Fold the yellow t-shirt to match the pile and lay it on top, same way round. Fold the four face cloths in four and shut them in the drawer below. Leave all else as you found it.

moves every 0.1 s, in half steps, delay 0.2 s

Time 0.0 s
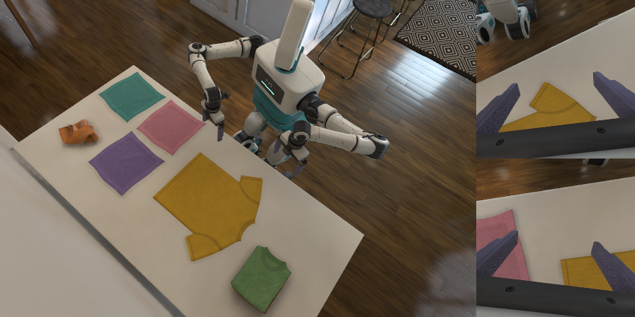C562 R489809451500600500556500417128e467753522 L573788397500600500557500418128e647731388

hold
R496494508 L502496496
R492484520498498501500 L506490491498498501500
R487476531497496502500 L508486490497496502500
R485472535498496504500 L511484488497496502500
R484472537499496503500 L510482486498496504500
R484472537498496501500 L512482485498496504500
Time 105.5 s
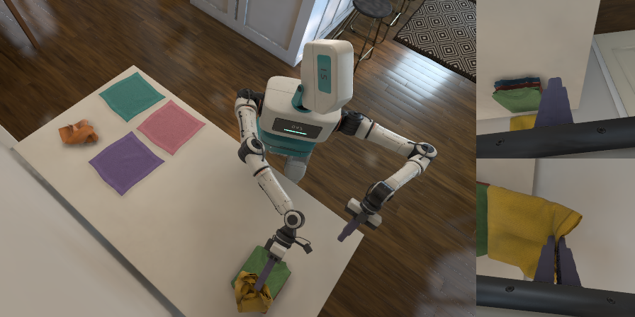C562 R534771265457549424468413461004e528740383 L624792313465581453580500440000e707747390

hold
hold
R496502493497500502500
R490506490495500503500
R489508488495498503500
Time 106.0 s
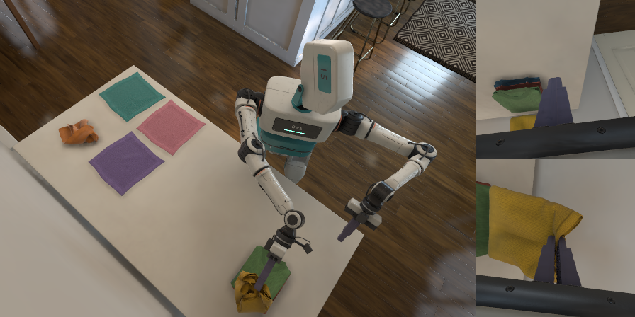C562 R534771265457549424469413462004e528740383 L624792313465581453580500440000e707747390

R489508488495498503500
R489508488495500503500
R489506488493500504500
R490506490493498504500
R489508491495498503500
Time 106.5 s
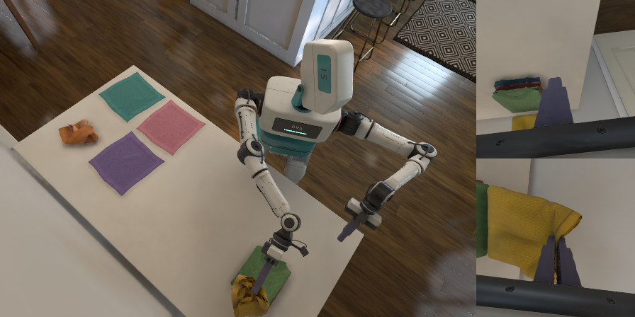C562 R531773262456544422472410466004e528743382 L624792313465581453580500440000e707747390

R489506488495498503500
R489506488495498503500
R489506488493498504500
R489506491
R494508495497500502500
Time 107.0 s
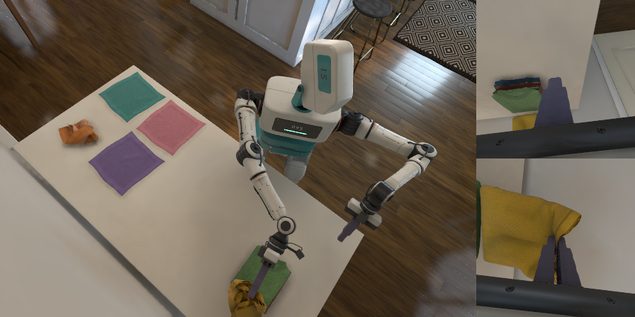C562 R528775259456539419475408469004e527745382 L624792313465581453580500440000e707747390

R498510497
R502510499
R500510500
R500510500
R500510500
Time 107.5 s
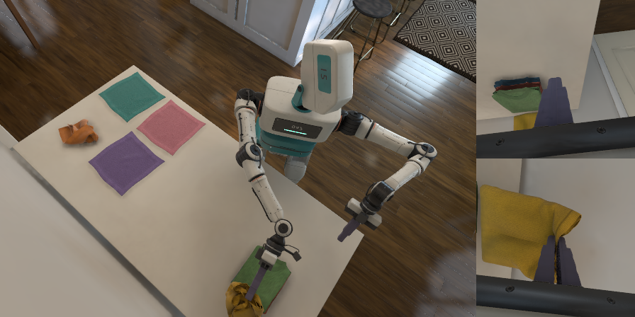C562 R527778258456537418476407471004e527747382 L624792313465581453580500440000e707747390

R500510500
R501510502500500500500
R506510508505500497500
R510508515507500493500
R515504519509500492500
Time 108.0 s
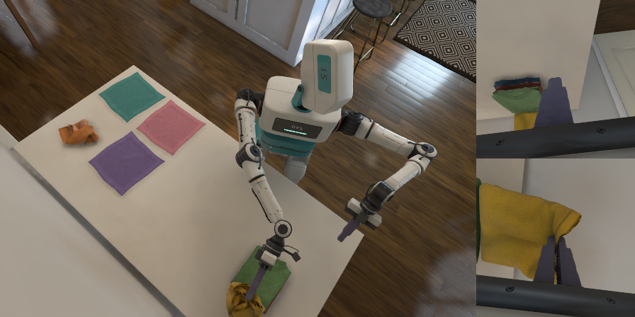C562 R527781258456539419475408469004e526748382 L624792313465581453580500440000e707747390

R517506518512500492500
R515506519512500492500
R515506519510500490500
R515508519509502492500
R516512520508502494500
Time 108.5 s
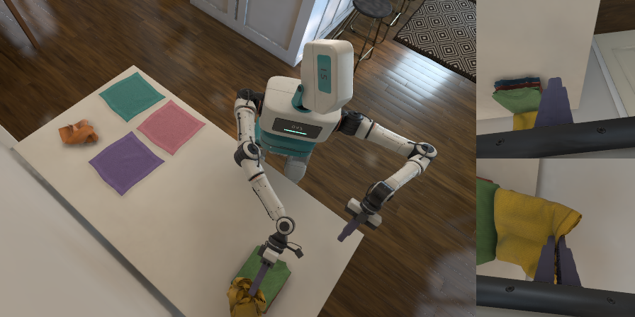C562 R531783263459549423469413462004e524745382 L624792313465581453580500440000e707747390

R518512519509500496500
R515510519508502494500
R515512519508502494500
R516514520508502494500
R515516519508502494500
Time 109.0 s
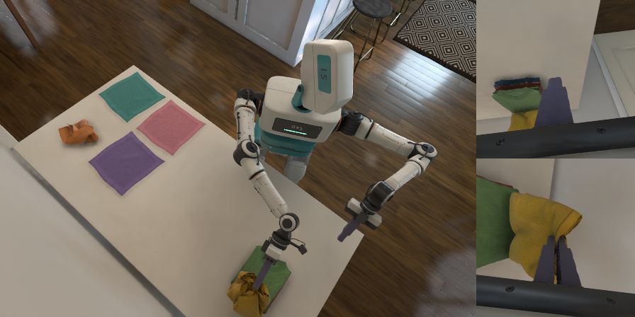C562 R536785268461557427464418455004e524744382 L624792313465581453580500440000e707747390

R515518519508500494500
R516522520508500494500
R515522519507502496500
R515522519508502494500
R515522519508500494500
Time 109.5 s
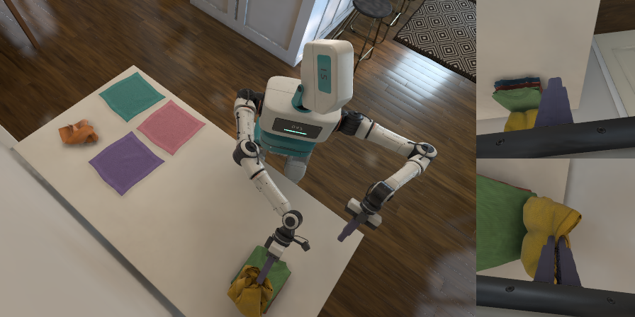C562 R540791274464564433459424450004e523744382 L624792313465581453580500440000e707747390

R515522519508500494500
R514520517508502494500
R510512510
hold
hold
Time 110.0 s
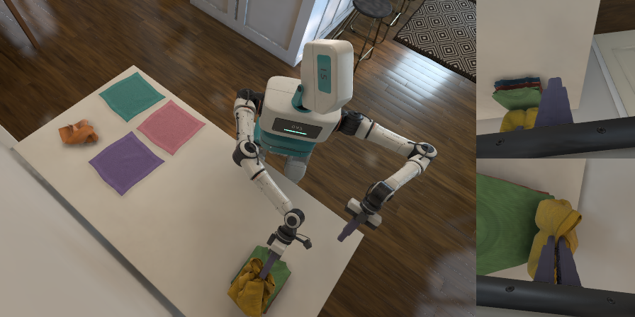C562 R544796278466570437455429445004e523745382 L624792313465581453580500440000e707747390

hold
hold
hold
hold
hold
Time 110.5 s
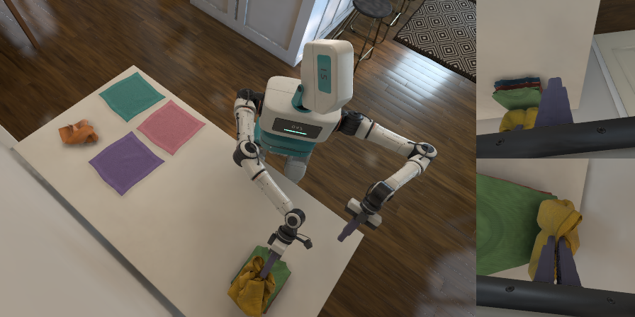C562 R544796279466570437455429445004e523745382 L624792313465581453580500440000e707747390

R507510510502498496500
R512520518504498495500
R512522518505500497500
R514524517507500496500
R518524519507500496500
R513522520507500496500
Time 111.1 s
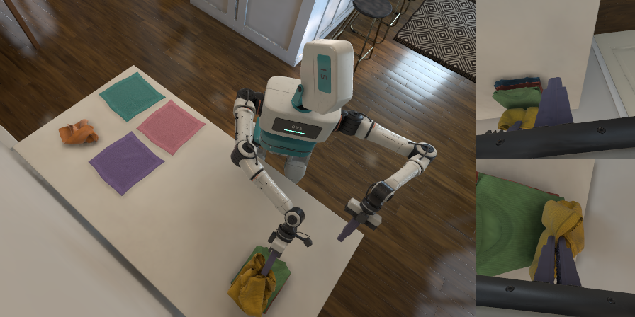C562 R546800282469573439454432443004e521745382 L624792313465581453580500440000e707747390

R513522520505500494500
R515522519505500494500
R513520515505500497500
R509518513505500497500
R508518512505500497500
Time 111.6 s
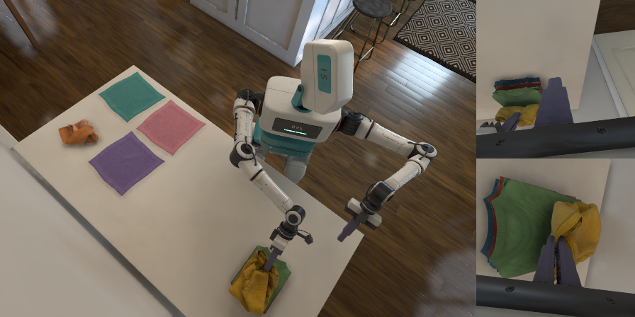C562 R551806287472577443451437439004e520747382 L624792313465581453580500440000e707747390

R508518512505500497500
R510520510505500497500
R510518510504500495500
R510518510504500495500
R508516512505500497500
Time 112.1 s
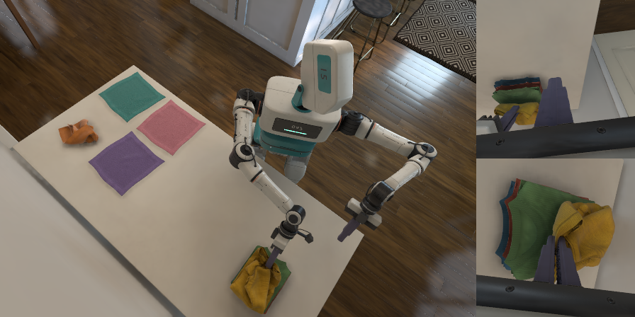C562 R553812290474580446449441437004e520749382 L624792313465581453580500440000e707747390

R504510507
hold
R500500500502500499500
hold
hold
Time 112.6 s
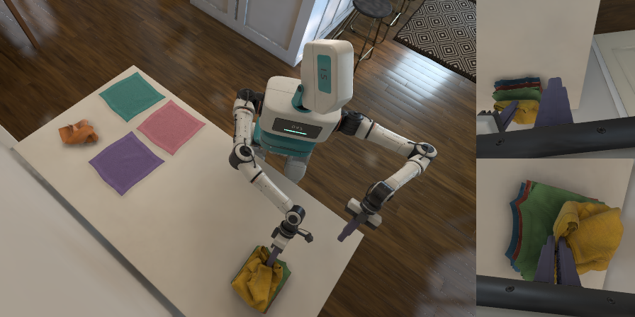C562 R554814292476582448448444436004e520750382 L624792313465581453580500440000e707747390

hold
R504502502500500500523
R506504505502500499500
R504506507503500498500
R504504507
R504504507503500498500
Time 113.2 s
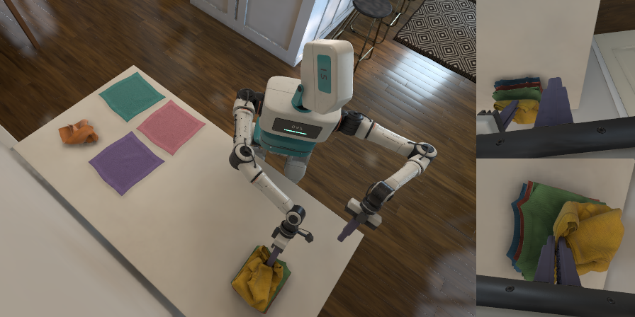C562 R555815293477583449448445435028e520750382 L624792313465581453580500440000e707747390

R507504507
R510504510503500498500
R512504514505500497500
R513504515505500497500
R514504517505500497500
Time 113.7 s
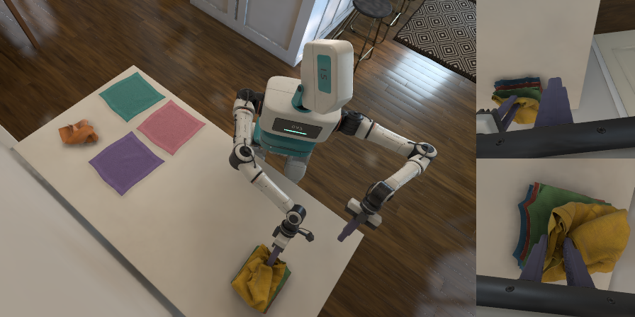C562 R557816295479585451446448433027e520750382 L624792313465581453580500440000e707747390

R514504517505500494500
R513504515505500494500
R511502517507500496500
R514502517507500496500
R514502517505500497500
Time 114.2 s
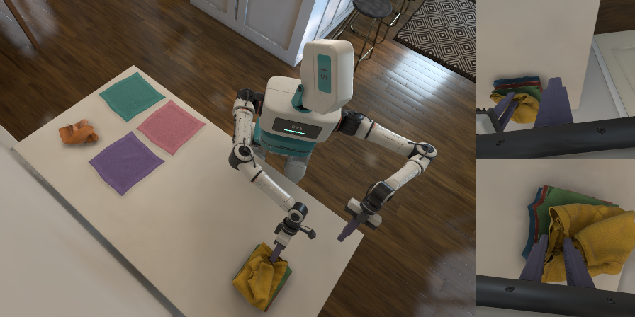C562 R560816299482587455445453432027e519750382 L624792313465581453580500440000e707747390

R513504515505500497500
R512502514505500497500
R513502515505500497500
R513502515505500497500
R513500515504500495500
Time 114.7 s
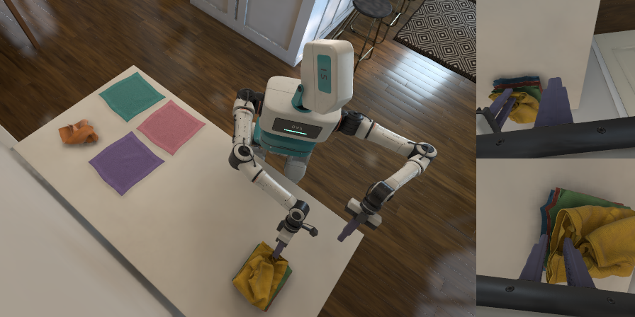C562 R564817304485590460443459429027e519750382 L624792313465581453580500440000e707747390

R513500515504500495500
R510500515505500497500
R510498515505500497500
R510494515505500497512
R506484513503496501500
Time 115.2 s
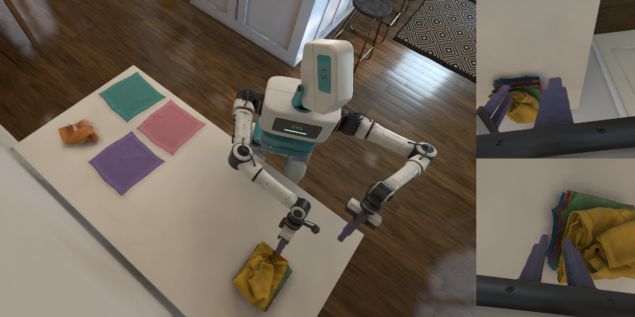C562 R567817308488592463442464427027e518750382 L624792313465581453580500440000e707747390

R505476511501490504500
R502468511502488506500
R500464510502486506500
R498464508500486507500
R497466507500486507510
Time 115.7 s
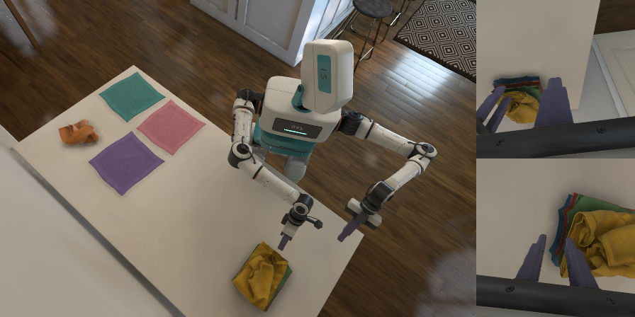C562 R569811311489593464448464423039e517745382 L624792313465581453580500440000e707747390

R496470505503484508500
R494474502504480507500
R494476499504478507500
R494476499503478508500
R496478501504478509500
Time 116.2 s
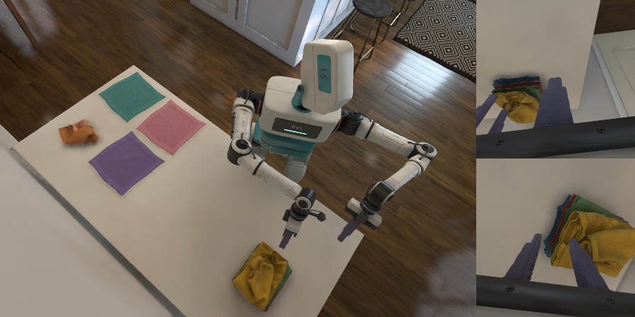C562 R568802312489593464464462415049e516741383 L624792313465581453580500440000e707747390

R493478500504478509500
R492478498504478507500
R492478498504478507500
R493478500503478508500
R493476500503478508500
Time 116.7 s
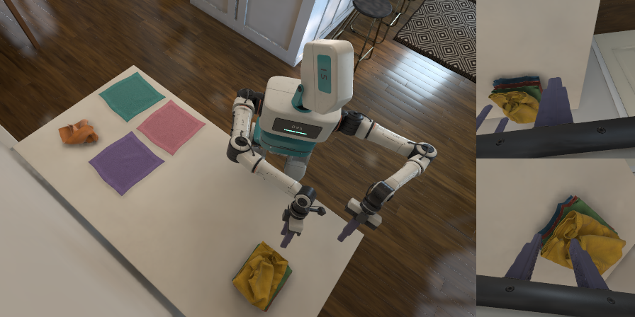C562 R566796312489593465486464408049e516738384 L624792313465581453580500440000e707747390

R493476500503478508500
R492478498503478508500
R493478497504478507500
R494478499504480507500
R493478500504478509500
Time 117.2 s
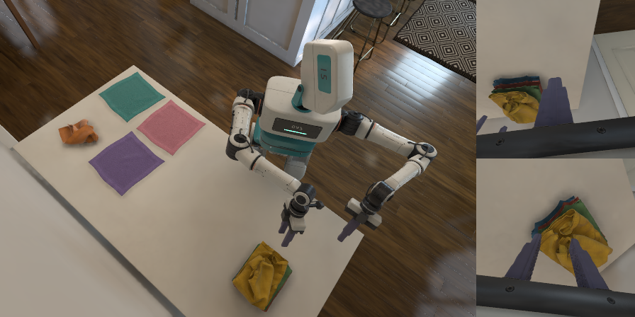C562 R564790312490593465509466406049e515735385 L624792313465581453580500440000e707747390

R493478500504478509500
R494478499503478508500
R494480499503480508500
R494486499502488503500
hold
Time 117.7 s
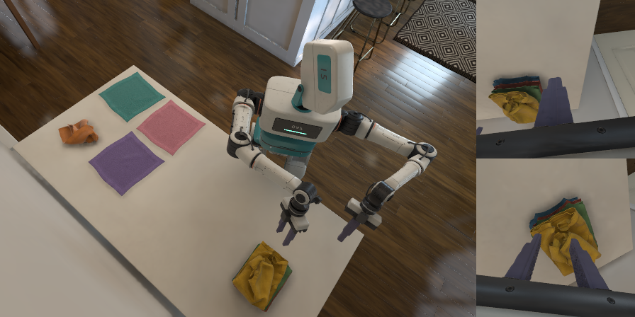C562 R562783312490594467533472410049e516733386 L624792313465581453580500440000e707747390

R500500500500500500500
hold
R498502501500500500485 L497500499500500500540
R494506502499492503500 L487500492501500502540
R489510505498484508500 L474502484502500503540
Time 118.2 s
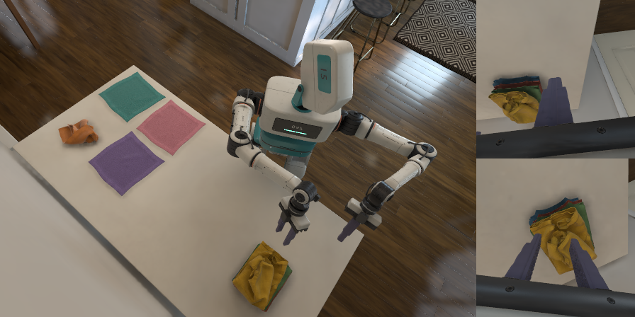C562 R562783312490594467535472410049e515732386 L624792313465581453580500440000e707747390

R487512506498482508500 L469504480502500503540
R488510508498482508500 L470502481502500503540
R487510506498482508500 L470502481502500503527
R487512506498482508500 L470502481502500503500
R487512506498482508500 L469502480502500503500
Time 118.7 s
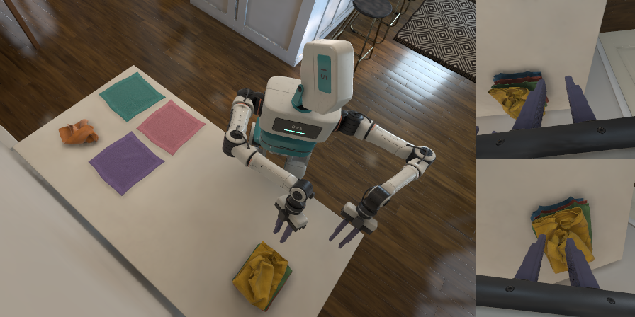C562 R559785314489592464551474418034e510733387 L616793308462581455580504440050e701746384

R488512508500482510500 L469502480502500503500
R488510508500482510500 L470502481503500505500
R489510505498480508500 L470502481
R487512506498480508500 L470502481501500504500
R488512508500482507500 L470502481501500504500
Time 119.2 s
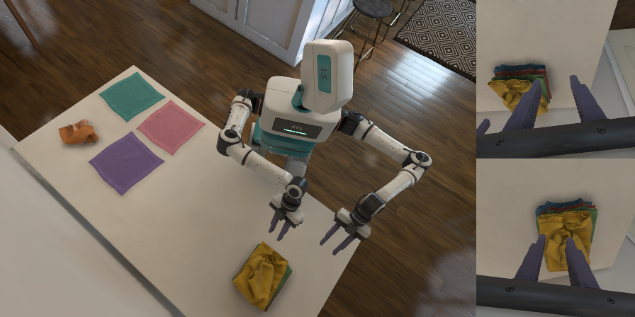C562 R555788315488591460567478429034e504734388 L608794302459581458580508440050e694745377

R487512506500482507500 L470502481502500503500
R487512506498482508500 L470502481502500503500
R487512506498482508500 L469502480502500503500
R490510507498482508500 L470502481502500503500
R487510506498482508500 L470502481503500505500
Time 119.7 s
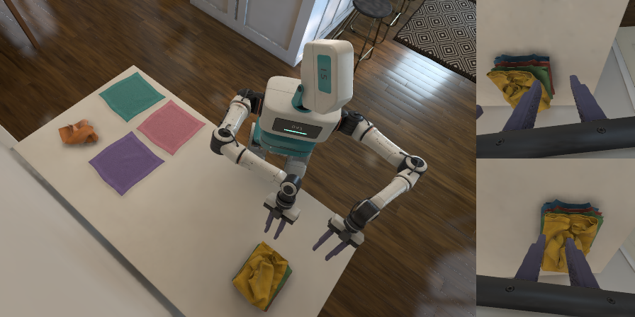C562 R552792317488589457580483443034e499735390 L599794297457580459579512440050e687745372

R488512508498482508500 L469502480e473496485
R488512508500482510500 L469502480501500504500
R487510506498482508500 L473500482502500503500
R492506503501490504500 L485502488
hold
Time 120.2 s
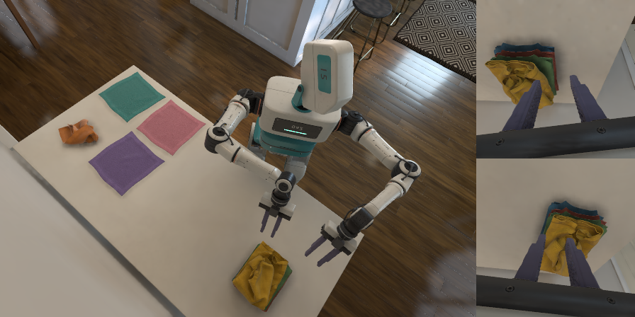C562 R549794319488588454589489457034e493735392 L591795292454580461578517440050e679745367

R503500501500500500500
hold
hold
R497506499496502491497 L497504502503498508492
R497510499492504484500 L492508503506496515500
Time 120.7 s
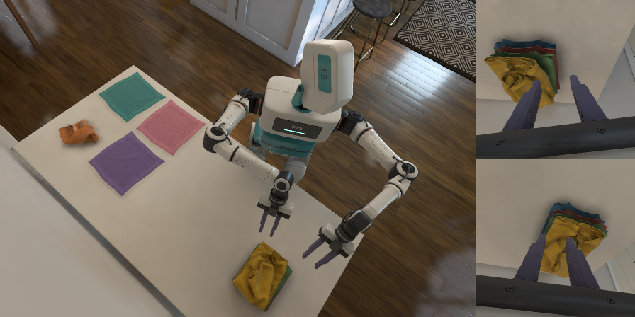C562 R548795319489588453591490459034e493736392 L590795292454580462579517440050e678745367

R497512499489504481500 L489510505507496517500
R500512500489504481500 L489512505508496516500
R498514501489504481500 L491512504508496516500
R498512501489504481500 L491512504508496516500
R498514501489504481500e467516520 L491510504508496516500
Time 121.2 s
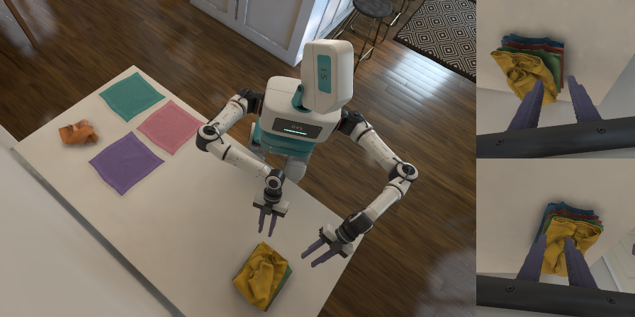C562 R548798319500584446586473458031e483741396 L588797293445575465577531445042e681750367

R499512498489504481500 L491512504510496518500
R500512500489504481500 L491512504507496517500
R498514501491504480500 L491510504507496517500
R498512501489504481500 L490510507508496516500
R497512499489504481500 L491512504508496516500
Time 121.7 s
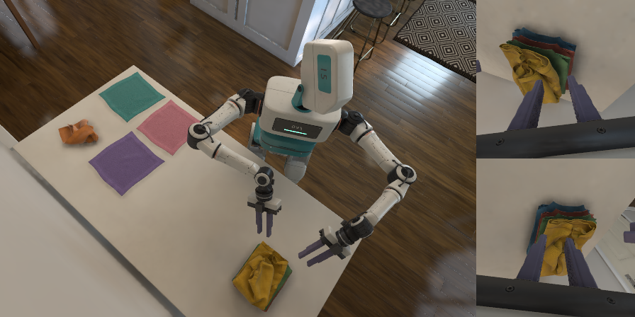C562 R548802319514576437577451458031e474747402 L585801294433568468573549452042e684756368

R497514499489504481500 L491512504508496516500
R497514499489506481500 L491512504508496516500
R500512500489504481500 L491510504507496517500
R500512500489504481500 L491512504507496517500
R498514501489504481500 L491512504508496516500
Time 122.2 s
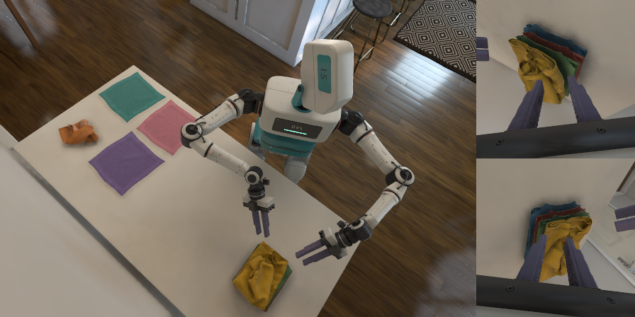C562 R547805319523567429565435461031e467756408 L582803295426560470566562458042e685762369

R497514499489504481500 L491510504508496516500
R497512499489504481500 L491510504508496516500
R500512500489504481500 L491512504508496516500
R498512501489504481500 L491512504507496517500
R498512501489506481500 L489512505507496517500
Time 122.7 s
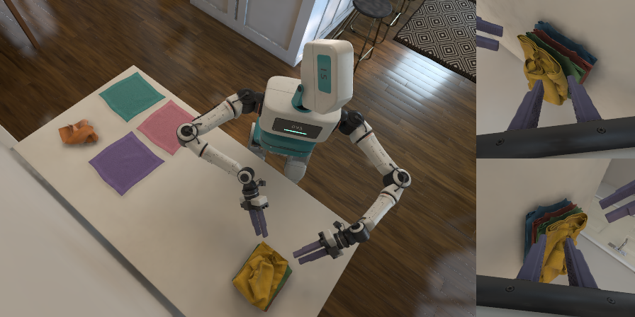C562 R547809319533552421549419466031e463766414 L580807296418549472556576467042e686769371

R497512499489506481500 L489510505508496516500e500538510
R499512498490504482500e498554526 L491510504508496516500e498542511
R499508498493502490500e499542520 Le500528507
L498502501
hold
